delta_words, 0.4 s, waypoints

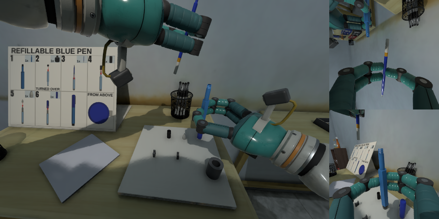R 85 145 242, -63 1 78, 78 -2 63, 9, tips 0 -15 129, 12 11 129, -12 11 130. L 43 4 239, 75 22 62, -61 -12 78, 2, tips 0 11 129, 12 -8 131, -12 -9 130. Base. Head 6 32. Camera 296, 0 52 85, 100 0 0

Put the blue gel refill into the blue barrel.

R left 13 away 2 tipaway 1 close 9t500508496i500493497m500493496 L right 35 up 11 away 2 tipaway 2 tipright 14 close 2t500498498i500503499m500502499 B500500500
